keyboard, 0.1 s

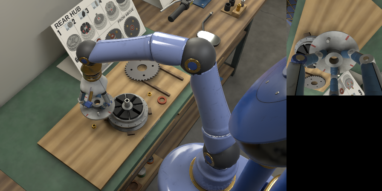R -158 989 703, -1 100 0, -82 -1 58, 36, tips 0 -27 146, 22 13 146, -23 13 146. Camera 1157, 0 80 60, 100 0 0

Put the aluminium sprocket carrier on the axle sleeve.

> d23 r9 w11 x14
